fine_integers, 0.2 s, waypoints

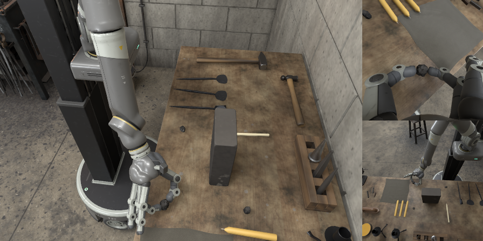R 378 -509 48, 43 -48 -76, -63 -76 12, 25, tips 0 -27 158, 30 109 169, 0 22 160, -30 109 169. Camera 487 -876 846, -10 67 -74, 99 13 -1
37783,-50947,4839,25320,-8539,8503,2528,0,-2677,15767,3034,10875,16937,0,2181,16036,-3034,10875,16937

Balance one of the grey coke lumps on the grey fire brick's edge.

38897,-49389,8923,25486,-8226,8583,998,0,-2402,15639,3034,10911,16909,0,1766,15869,-3034,10911,16909
